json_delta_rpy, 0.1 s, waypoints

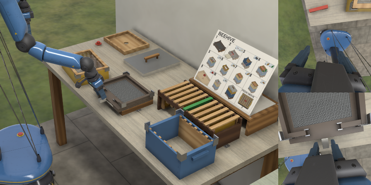R 504 -386 79, 33 8 -94, 22 -98 0, 40. L 238 230 233, 2 -1 -100, -7 -100 1, 92. Base. Camera -42 -2304 1381, 31 78 -54, 93 -37 1

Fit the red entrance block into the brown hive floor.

{"right": {"position": {"x": -13.8, "y": 21.5, "z": 34.5}, "rotation": {"roll": 0.2, "pitch": -0.3, "yaw": 0.7}}, "left": {"position": {"x": 44.4, "y": 8.3, "z": -19.3}, "rotation": {"roll": -1.2, "pitch": -2.5, "yaw": -8.1}, "grip": 0.60}, "base": {"forward": -0.2, "left": -0.1, "turn_left": 0.0}}
